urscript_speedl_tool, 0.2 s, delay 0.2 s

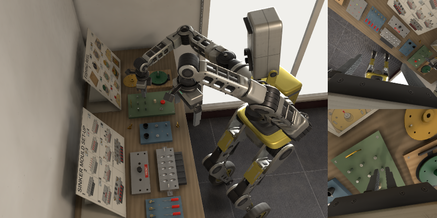R -149 1293 1234, 0 100 0, 16 0 99, 18. L 52 863 735, 0 100 0, -50 0 86, 110. Base. Camera 2166, -2 76 65, 100 3 0

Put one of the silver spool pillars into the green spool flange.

speedl(in_tool([0.001, -0.001, 0.028, 0.00, 0.00, 0.00]), a=5) # right
rq_move(213) # right
speedl(in_tool([0.000, 0.000, 0.000, 0.00, 0.00, 0.00]), a=5) # left
rq_move(0) # left
set_base([0.000, 0.000, 0.00])
